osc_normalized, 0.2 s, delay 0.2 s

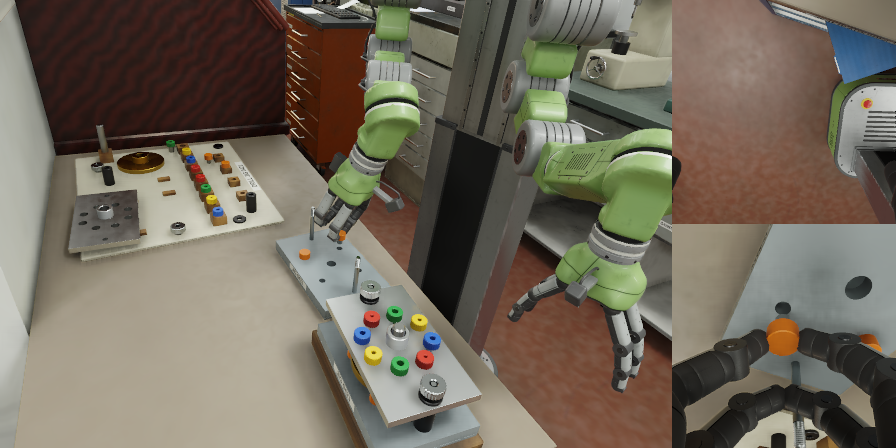R 437 55 63, 10 -33 -94, 96 29 0, 13, tips 19 -15 146, 18 15 146, -18 5 143, -18 -5 143. L 358 468 72, 0 0 -100, 0 -100 0, 126, tips 18 74 147, 18 -74 147, -18 -74 147, -18 74 147. Base. Camera 914 590 520, -57 -63 -53, -77 64 7

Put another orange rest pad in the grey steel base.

[0.000, 0.006, -0.049, 0.000, 0.000, 0.000, 1.00, 0.000, 0.000, 0.000, 0.000, 0.000, 0.000, 0.000, 0.000, 0.000, 0.000, 0.000, 0.000, 0.000, 0.000, 0.000, 0.000, 0.000, 0.000, -1.00, 0.000, 0.000, 0.000, 0.000, 0.000, 0.000, 0.000, 0.000, 0.000, 0.000, 0.000, 0.000, 0.000, 0.000, 0.000]
